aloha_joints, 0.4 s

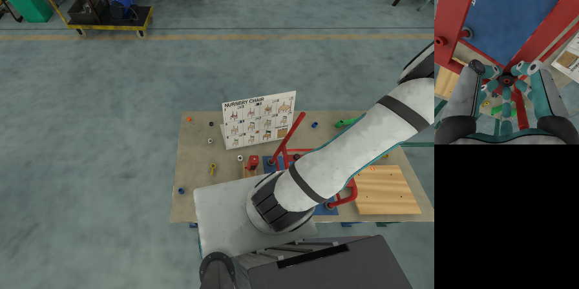R joints 69 33 117 0 30 -39, 230 -432 264, 0 0 -100, 87 -49 0, 35, tips 0 -25 145, 25 -7 145, 15 21 144, -15 20 144, -23 -7 144. Torso joints 806. Base. Head -12 62. Camera 4 170 1033, 46 -10 -88, -21 -98 0
[1.196, 0.581, 2.036, 0.001, 0.521, -0.680, 0.22, 0.000, -0.025, 0.145, 0.025, -0.007, 0.145, 0.015, 0.021, 0.144, -0.015, 0.020, 0.144, -0.023, -0.007, 0.144, 0.806, 0.000, 0.000, 0.000, -0.210, 1.082]

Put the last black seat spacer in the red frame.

[1.192, 0.470, 2.074, 0.000, 0.593, -0.675, 0.27, 0.000, -0.030, 0.147, 0.028, -0.009, 0.147, 0.017, 0.024, 0.147, -0.018, 0.024, 0.146, -0.029, -0.010, 0.147, 0.806, 0.000, 0.000, 0.000, -0.208, 1.082]
